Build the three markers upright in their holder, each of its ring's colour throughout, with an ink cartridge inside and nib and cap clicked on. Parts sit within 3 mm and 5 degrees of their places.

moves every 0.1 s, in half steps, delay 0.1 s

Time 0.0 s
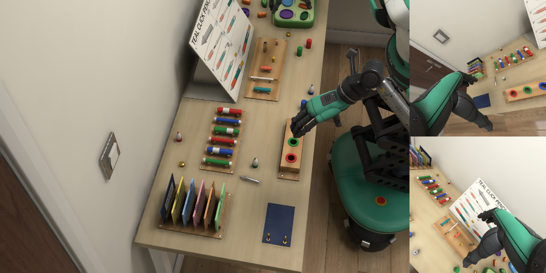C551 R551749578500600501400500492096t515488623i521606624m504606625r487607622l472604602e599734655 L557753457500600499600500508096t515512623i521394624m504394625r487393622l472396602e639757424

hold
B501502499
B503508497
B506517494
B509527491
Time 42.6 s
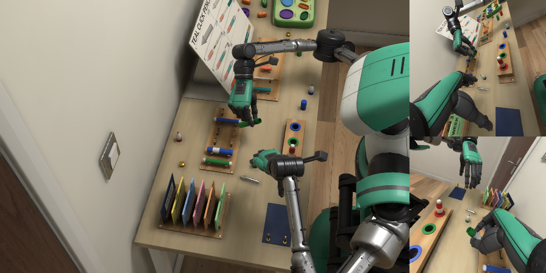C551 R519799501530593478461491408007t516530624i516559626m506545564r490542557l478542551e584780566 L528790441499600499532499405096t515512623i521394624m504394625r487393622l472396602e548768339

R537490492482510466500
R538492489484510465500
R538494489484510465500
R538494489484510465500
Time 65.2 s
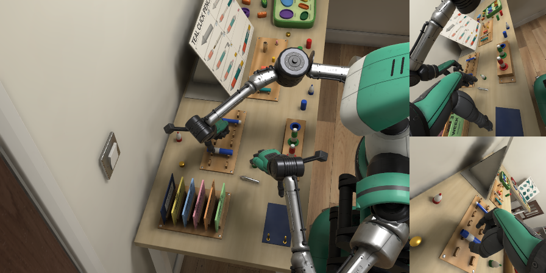C551 R486809487514599498519499598022t515521624i515573626m506543574r490540566l478539559e544749509 L528790441499600499532500405096t515512623i521394624m504394625r487393622l472396602e548768339

R499536498t500505500i500494500
R500530500t500504500i500494500
R500520500t500504500i500494500
R500510500t500504500i500494500
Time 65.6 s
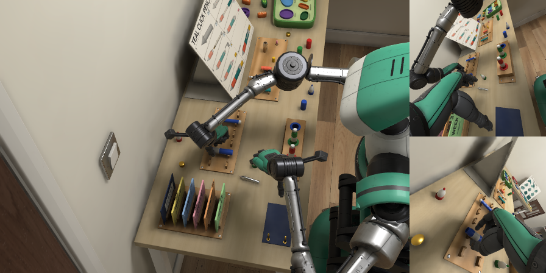C551 R486816487514599498519499598013t515526624i515565626m506543574r490540566l478539559e544753509 L528790441499600499532499405096t515512623i521394624m504394625r487393622l472396602e548768339

Rt500504500i501493500
Rt500504500i501493500
Rt500504500i501492499
Rt500502499i501494498
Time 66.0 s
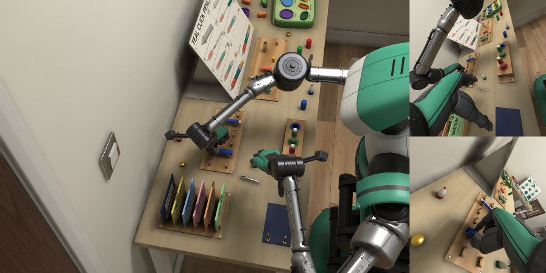C551 R486817487514599498519499598007t515530625i516561627m506543574r490540566l478539559e544753509 L528790441499600499532500405096t515512623i521394624m504394625r487393622l472396602e548768339

Rt501508498i502489496m500500498r500501498l500500499
Rt501514496i503483494m500500497r500500497l501500497
Rt501516495i503482493
Rt501516495i503482493m500500497r500500497
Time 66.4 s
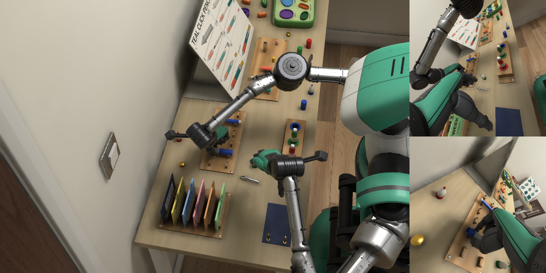C551 R486817487514599498519499598005t515531624i516559626m506543572r490540564l479539557e544753509 L528790441499600499532499405096t515512623i521394624m504394625r487393622l472396602e548768339

Rm500500497r500500497l501501498
Rm500500497l501501498
Rm500500497r500500497l500500498
R499496498m500500497l500500498
R499490498
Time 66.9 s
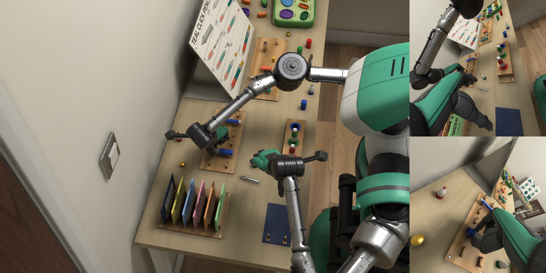C551 R486817487514599498519499598005t515532624i516559626m506544569r490540561l479540555e544753509 L528790441499600499532500405096t515512623i521394624m504394625r487393622l472396602e548768339

R500478500499498502500m500500497r500501497l500501498
R504468501497496503500t501511497i502487496m500500497
R509460504493492504500t501507498i501491497
R516460506487486506500m500501498r500502499l500501499
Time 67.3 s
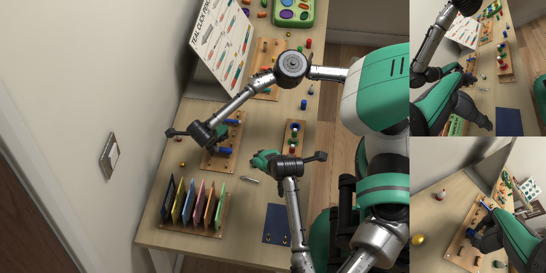C551 R486813487513599497518501598005t515531624i516559626m506544565r490541557l479541552e544751510 L528790441499600499532500405096t515512623i521394624m504394625r487393622l472396602e548768339

R522464511482480509500t501508498i501490497m500501499e523460573
R529472513476476511500t501511497i501489497e530462585
R533478514474472511500t502513496i502488496
R535482513472472512500t502515496i502486495r499501499
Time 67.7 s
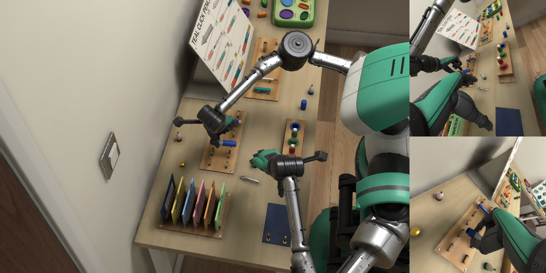C551 R490806488508599487505513599007t515530624i516559626m507545563r490542557l478542551e548744524 L528790441499600499532500405096t515512623i521394624m504394625r487393622l472396602e548768339

R533484514472470512500t502516495i503484494
R533486514474472511500t502517495i503483494m500500499
R533486515474472511500
R533486515472472512500
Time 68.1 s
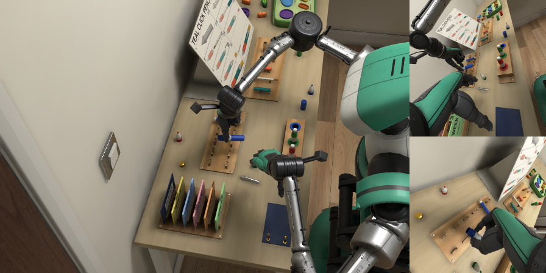C551 R496803490504595470483530594006t515531624i516558626m507545563r490543556l478542551e558742542 L528790441499600499532500405096t515512623i521394624m504394625r487393622l472396602e548768339

R533488515472470512500
R533490515472470512500
R535492515474472511500
R535492515475472513500t502512497i501488496
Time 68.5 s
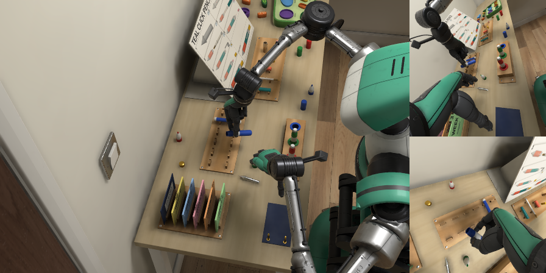C551 R503801493504588453462545581006t515531624i517559626m507545562r490543556l478542551e569745557 L528790441499600499532500405096t515512623i521394624m504394625r487393622l472396602e548768339

R535492513473470514500t502513496i501486495
R533492514472470512500t501509498i500491497
R533494515472472512500m500500501
R533494515474472511500t501508498i501492497r500500501
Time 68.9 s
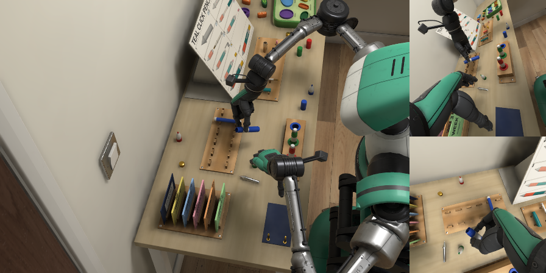C551 R510799495508578439443554562006t516531624i516559626m507545562r490543556l478542551e583751568 L528790441499600499532500405096t515512623i521394624m504394625r487393622l472396602e548768339

R533494515474472511500
R533494514473470514500m500500501l501500501
R533496514473470514500
R533496514472472512500t501509498i501491498
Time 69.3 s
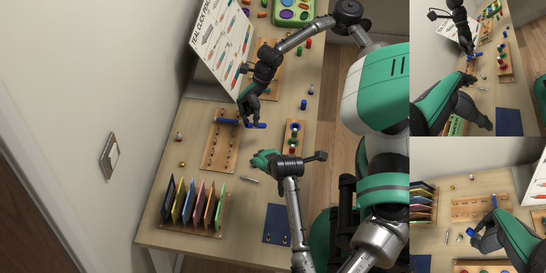C551 R517797497515567427428558538006t516530624i516559626m507545563r490543557l478542551e597757574 L528790441499600499532500405096t515512623i521394624m504394625r487393622l472396602e548768339

R533496514472472512500
R532498512473470514500t501508498
R532498512475470513500
R532498512474470511500
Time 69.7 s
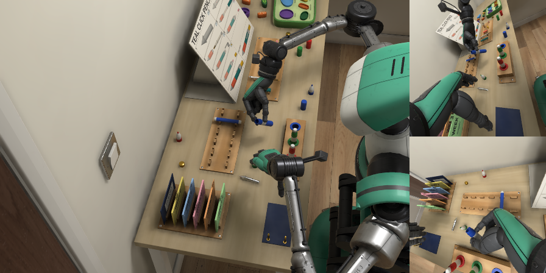C551 R524796499525554420418556512006t516531624i515559626m507545564r490543557l479542552e608761576 L528790441499600499532500405096t515512623i521394624m504394625r487393622l472396602e548768339

R532498512472472512500
R532498512473470514500
R532498512473470514500
R532498512475470513500
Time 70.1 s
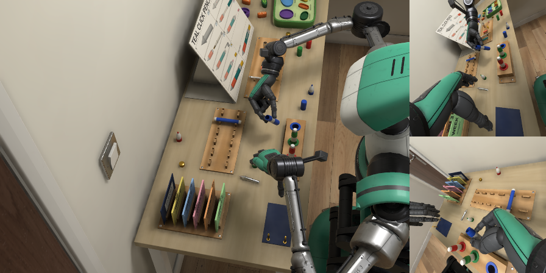C551 R531795501537541417414548485006t516530624i515559626m507545564r490543557l479542552e614763576 L528790441499600499532500405096t515512623i521394624m504394625r487393622l472396602e548768339

R532498510472472512500
R534498509472470512500
R534500509473470514500
R534500509475470513500
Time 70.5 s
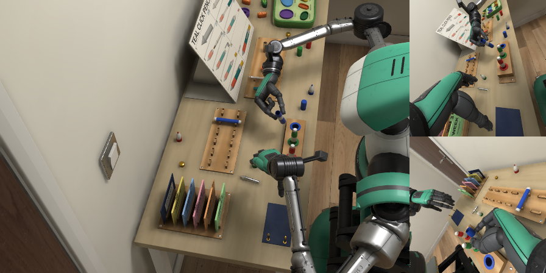C551 R538794504551529419415535460006t516530624i515559626m507545564r490543557l479542552e615764576 L528790441499600499532500405096t515512623i521394624m504394625r487393622l472396602e548768339

R534500509475470513500
R531500508472470512500
R531502508474472511500
R529504506478474510500e482524497
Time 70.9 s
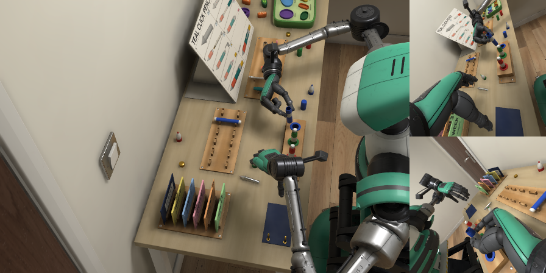C551 R545794506564520426424518438006t516530624i515559626m507545564r490543557l479542552e613766576 L528790441499600499532500405096t515512623i521394624m504394625r487393622l472396602e548768339

R524508506482478509500e489532497
R518514503485484506500e491530496
R511516503489490505500e491522496
R504512501
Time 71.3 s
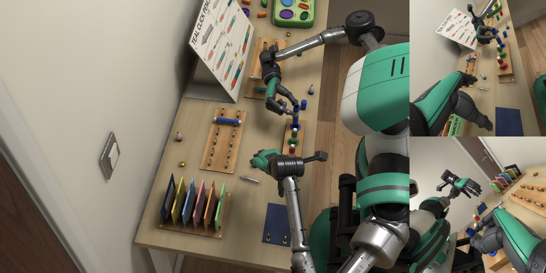C551 R551796507574515434433504426006t516530624i515559626m507545564r490543557l479542552e610771576 L528790441499600499532499405096t515512623i521394624m504394625r487393622l472396602e548768339

R502510499498498501500
R502504499t500508498
hold
hold
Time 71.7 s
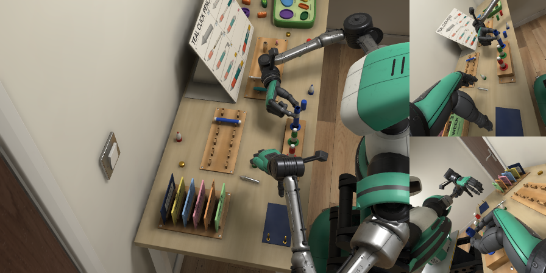C551 R551798508575514436435501424006t516530624i515559626m507545564r490543557l479542552e609773575 L528790441499600499532500405096t515512623i521394624m504394625r487393622l472396602e548768339

hold
R500500500
R501502498501502504500
R501506498502502506500
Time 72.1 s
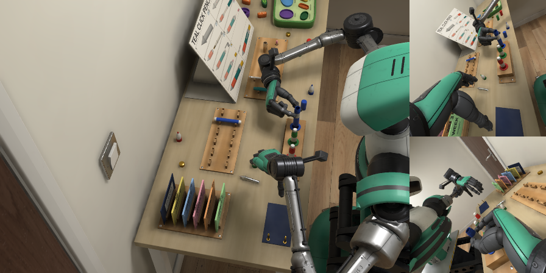C551 R551798508575514436435501424006t515531624i515559626m507545564r490543557l479542552e609773575 L528790441499600499532500405096t515512623i521394624m504394625r487393622l472396602e548768339

R502510499
R500512500
R500512500
R500512500
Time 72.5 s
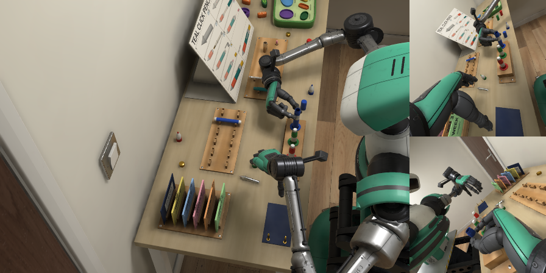C551 R552800507574516435434500425006t515531624i515559626m507545564r490543557l479542552e610773575 L528790441499600499532500405096t515512623i521394624m504394625r487393622l472396602e548768339

R502508499
hold
R500500500
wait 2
R500500500504500505500
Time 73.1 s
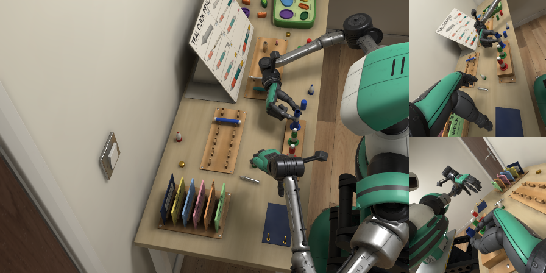C551 R552801507574516435434500425006t515531624i515559626m507545564r490543557l479542552e609773575 L528790441499600499532500405096t515512623i521394624m504394625r487393622l472396602e548768339

R500502500510500512500
R500502500516500518500
R502504499519500524500
R502508499522500525500
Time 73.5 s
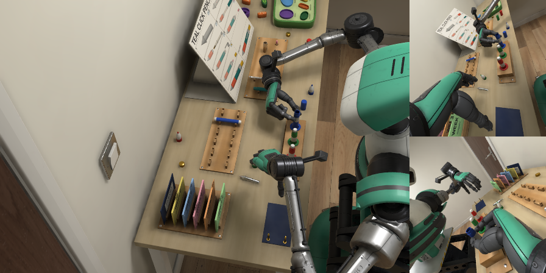C551 R551802507573525436434499425006t515531624i515559626m507545564r490543557l479542552e610772575 L528790441499600499532499405096t515512623i521394624m504394625r487393622l472396602e548768339

R502512499522500525500
R502512499519500522500
R502512499515500517500
R502510499
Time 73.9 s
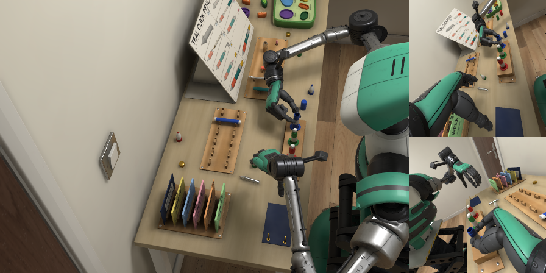C551 R552805508567546441434499424006t515531624i515559626m507545564r490543557l479542552e613770576 L528790441499600499532500405096t515512623i521394624m504394625r487393622l472396602e548768339

R500508500
hold
hold
hold
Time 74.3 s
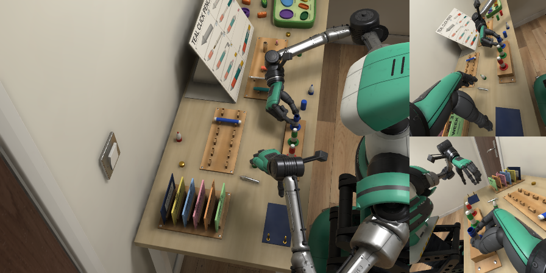C551 R552807508565550443435499424006t515531624i515559626m507545564r490543557l479542552e614769576 L528790441499600499532499405096t515512623i521394624m504394625r487393622l472396602e548768339

Rt500506499i501493498
R500498500t500502499i500498499
Rt500499500i500501500
Rt500499500
R500498500t500498500i500502500
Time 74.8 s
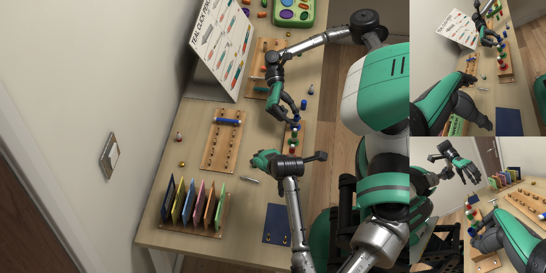C551 R552807508565550443435499424008t515529624i515560626m507545564r490543557l479542552e614769576 L528790441499600499532500405096t515512623i521394624m504394625r487393622l472396602e548768339

Rt500498500i499503500
Rt500495500i499507500m500500501r500499501l500499501
Rt500495500i499508499m500499505r500498504l500498503
Rt500498500i500505499m500500505r500500504l500499503
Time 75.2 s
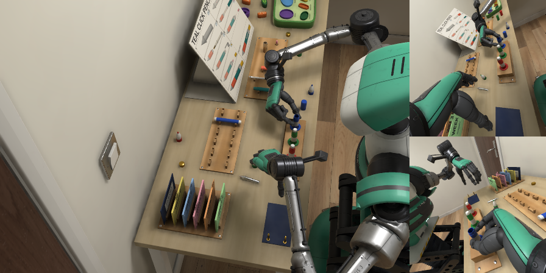C551 R552807508565550443435499424012t515527625i515563626m507545564r490543557l479541552e614769576 L528790441499600499532500405096t515512623i521394624m504394625r487393622l472396602e548768339

Rt500501500m500500504r500499505l501498503
Rm499501504r500499505l501498503
R502494499t500498500i500502500m500500502l501499503
R502486499t500498500m500500502r500499503
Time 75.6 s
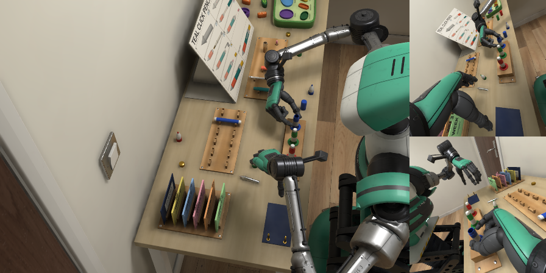C551 R552807508565550443435499424016t515525625i515569625m507544570r490541563l479539556e614769576 L528790441499600499532500405096t515512623i521394624m504394625r487393622l472396602e548768339

R500474500501500502500m500500502
R498464501l500500501
R492460502504498505500m500500502l500500501
R486460502505496511500
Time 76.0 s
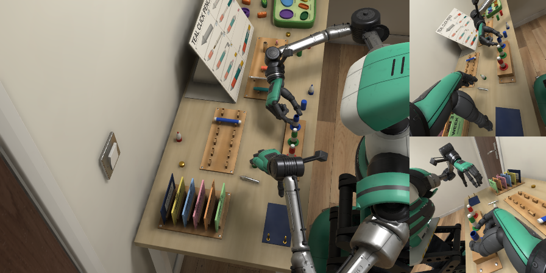C551 R551802508565551443435499424019t515523625i515571626m506544572r490540566l479539558e614768576 L528790441499600499532500405096t515512623i521394624m504394625r487393622l472396602e548768339

R474468503510492520500
R466482505513490525500m500499501
R460492505515488531500
R458498506516488533500
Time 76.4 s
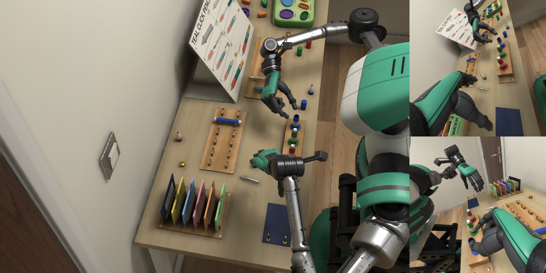C551 R547797509561562450439496421019t515523625i515571626m507544574r490540566l479539559e611768576 L528790441499600499532500405096t515512623i521394624m504394625r487393622l472396602e548768339

R458498506516488533500e468498497
R458502506517488532500
R458502506518488534500
R458502506516488535500
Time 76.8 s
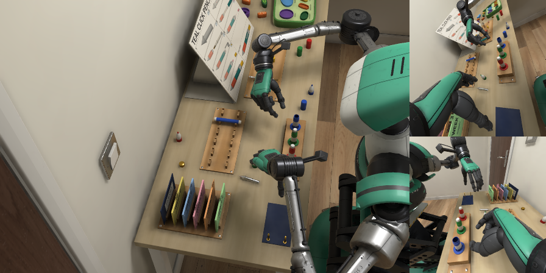C551 R538797510548579462447492416019t515523625i515571626m507543574r490540566l479539559e604769575 L528790441499600499532499405096t515512623i521394624m504394625r487393622l472396602e548768339

R460504505516488535500
R460506505517488532500
R460506505517488532500
R460506507516488535500
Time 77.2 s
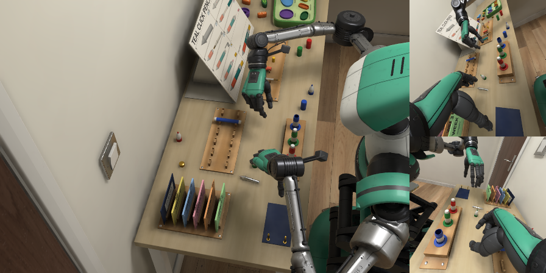C551 R528799512531592476457491410019t515523625i515571626m507543574r490540566l479539559e599769574 L528790441499600499532499405096t515512623i521394624m504394625r487393622l472396602e548768339

R460510507516486535500
R462512506518486534500
R462512505518488534500
R462512505516488535500
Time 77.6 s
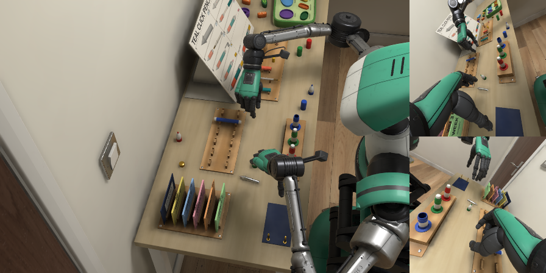C551 R519801514510599489468493406019t515523625i515571626m507543574r490540566l479539559e596770573 L528790441499600499532499405096t515512623i521394624m504394625r487393622l472396602e548768339

R464516506516488533500
R466522505516488533500e500498500
R472524504514490527500
R476522505510492522500
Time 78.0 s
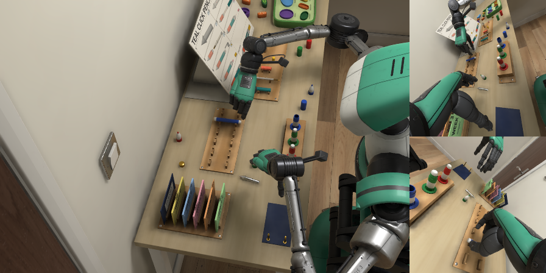C551 R511805515487599500477497403019t515523625i515571626m507543574r490540566l479539559e595770573 L528790441499600499532500405096t515512623i521394624m504394625r487393622l472396602e548768339

R485520504508494514500
R492516502505498509500
R498510499
R500504500501500502500
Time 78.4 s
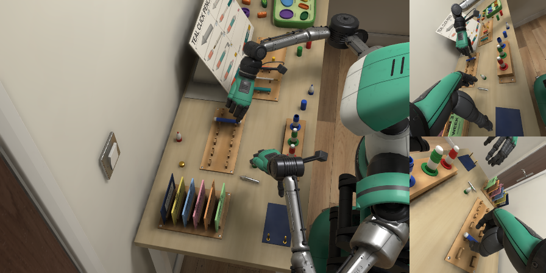C551 R507809516476597505481500402019t515523625i515571626m507543574r490540566l479539559e595771573 L528790441499600499532499405096t515512623i521394624m504394625r487393622l472396602e548768339

hold
hold
R502514499t500502500i500498500
R502528499500502500500t500506500i500494500
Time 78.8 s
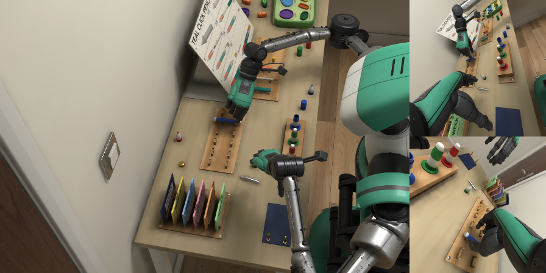C551 R507810516475597505481500402019t515523625i515571626m507543574r490540566l479539559e595771573 L528790441499600499532500405096t515512623i521394624m504394625r487393622l472396602e548768339

R502536499
R500532500t500505500i500494500
R500522500t500505500i500494500
R500512500t500504500i500494500
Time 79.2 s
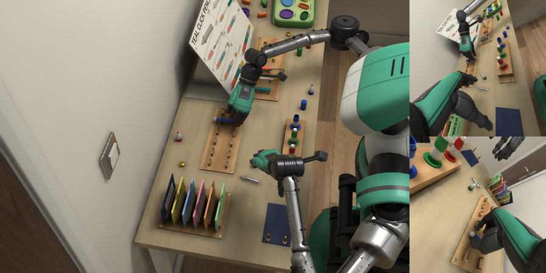C551 R507816516475597505481500402009t515529625i515564626m507543574r490540566l479539559e596772573 L528790441499600499532499405096t515512623i521394624m504394625r487393622l472396602e548768339

Rt500505500i501494500
Rt500505500i501494500
Rt500505500i501494500
R500500500t500504499i500495499
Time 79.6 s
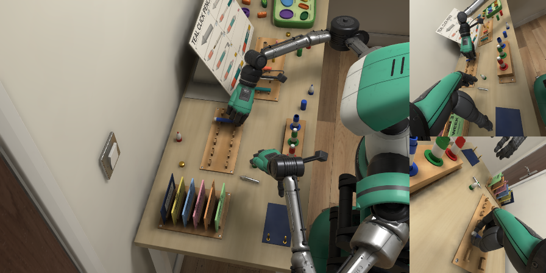C551 R507817516475597505481500402002t515533625i516559626m507543574r490540566l479539559e596773573 L528790441499600499532500405096t515512623i521394624m504394625r487393622l472396602e548768339

Rt501510497i502490496m500500498r500500498l500501499
Rt501514495i502486494m500500497r500500497l501500497
Rt501509497i502491497m500500497l501501497
Rt501507498i501493498m500500497r500500497
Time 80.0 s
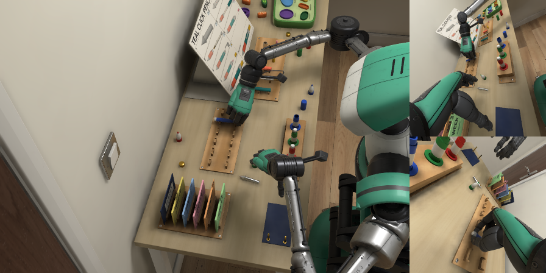C551 R507817516475597505481500402001t515534625i516557626m507543572r490540564l479539557e596773573 L528790441499600499532500405096t515512623i521394624m504394625r487393622l472396602e548768339

Rm500500497r500500497l501501498
Rm500500497l500500498
Rm500500497r500500497l500500498
hold
Rm500500497r500501498l500501498e499520496
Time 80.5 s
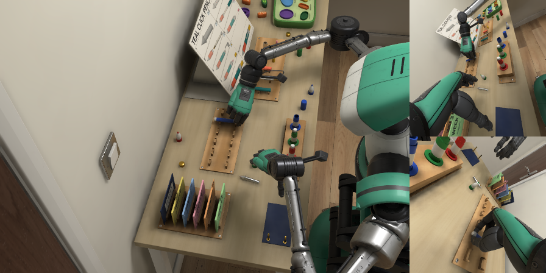C551 R507817516475597505481500402001t515534625i516558626m507543568r490540561l479540554e596773573 L528790441499600499532500405096t515512623i521394624m504394625r487393622l472396602e548768339

Re498536492
Re499546490
Rm500501499r500501499e499546488
Re498548486
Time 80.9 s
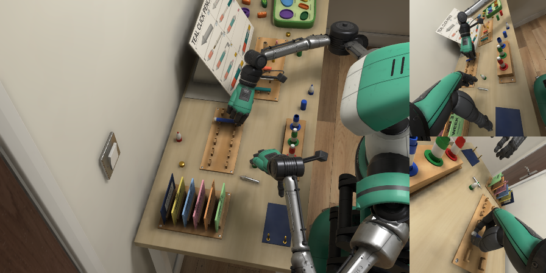C551 R507817516475597505481500402001t515534625i516558626m507544565r490541559l478541552e596778572 L528790441499600499532500405096t515512623i521394624m504394625r487393622l472396602e548768339

Re497550482
Re496554478
Re493556475
Re491560469
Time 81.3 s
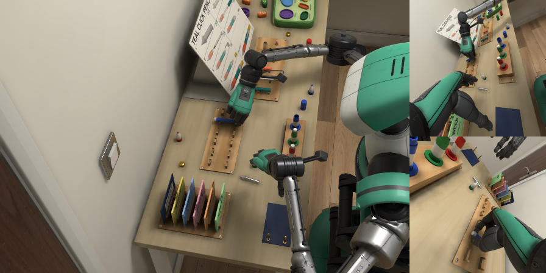C551 R507817516475597505481500402002t515534625i516558626m507544565r490542558l479541552e596789568 L528790441499600499532500405096t515512623i521394624m504394625r487393622l472396602e548768339

R500500500e490562463
R501498502t501508497i501492497r500501499l500501500e490554463
R501492502t501509497i501491497m500500499l500501499e489530476
R501482502499500498500t501507498i501493498
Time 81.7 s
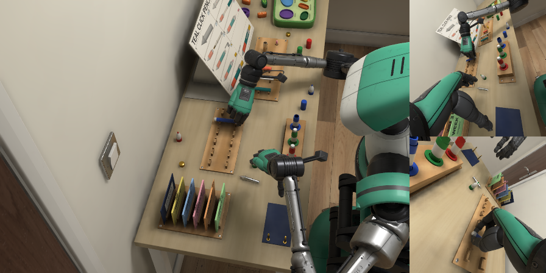C551 R507817516475597505481500402002t515534625i516558626m507544565r490542558l478541552e594800561 L528790441499600499532500405096t515512623i521394624m504394625r487393622l472396602e548768339

R502468499499502496500i501493498
R503458497496504493500
R508448498492506488500l500500501
R510446499488508480500
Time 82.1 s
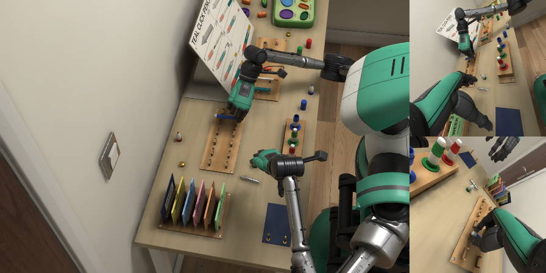C551 R507812516477597504479499402002t515534624i516558626m507545564r490542557l478542551e591800560 L528790441499600499532499405096t515512623i521394624m504394625r487393622l472396602e548768339

R514450498482510474500
R518454497481512470500
R520456498481512468500
R522458498479514469500
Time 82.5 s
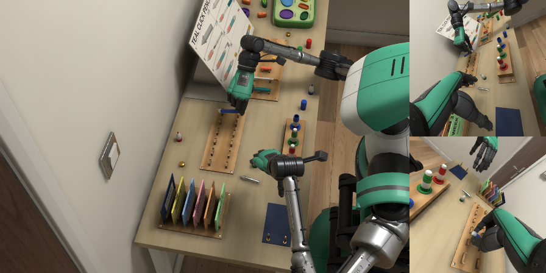C551 R511802515493600495472493404002t515534624i516558626m507545564r490542557l478542552e586797560 L528790441499600499532499405096t515512623i521394624m504394625r487393622l472396602e548768339

R526460497479514469500
R528462496479514469500
R530464496480512466500
R530466496480512466500
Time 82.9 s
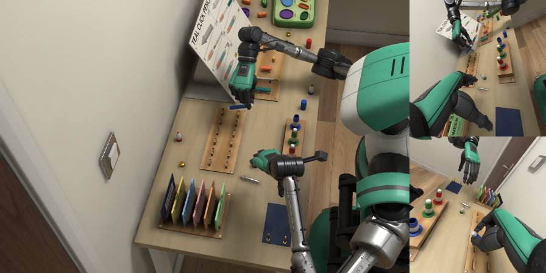C551 R516793514514597480461487409002t515534624i516558626m507545564r490542557l478542552e584795560 L528790441499600499532500405096t515512623i521394624m504394625r487393622l472396602e548768339

R532468497481512468500
R534470497479514469500
R536472496479514469500
R536474496481514468500
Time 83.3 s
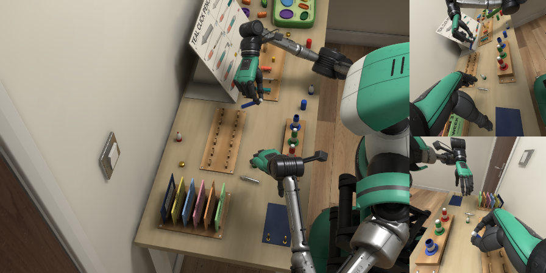C551 R523787513533588465450485415002t515534624i516558626m507545564r490542557l478542552e586795561 L528790441499600499532500405096t515512623i521394624m504394625r487393622l472396602e548768339

R538476495481512468500
R540478495478512467500
R541478497478512467500
R541480497480514466500
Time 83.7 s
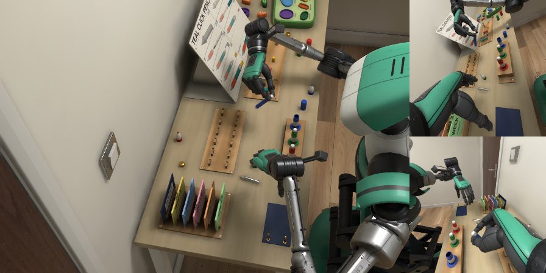C551 R532781511547573450439486422002t515534624i516558626m507545564r490542557l478542552e591797562 L528790441499600499532500405096t515512623i521394624m504394625r487393622l472396602e548768339

R544484494481514468500
R546486493479514469500
R546488493479512469500i501492497
R544492494481512468500e563506509
